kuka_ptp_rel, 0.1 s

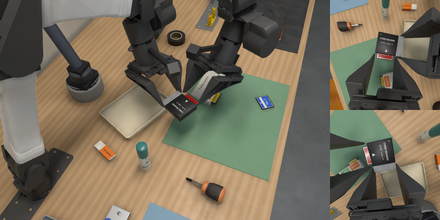R joints 70 19 92 69 110 -82, 274 -6 900, 32 -12 -94, -46 -89 -4, 54. L joints 29 19 95 61 59 91, 327 12 912, -18 -49 -86, -88 47 -8, 51. Camera 452 -402 1417, -27 54 -80, 92 40 -3

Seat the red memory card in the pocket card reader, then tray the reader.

R: GRIP(43.9)
L: PTP_REL {A1 -0.89, A2 0.31, A3 -0.48, A4 0.62, A5 -0.08, A6 -0.88}
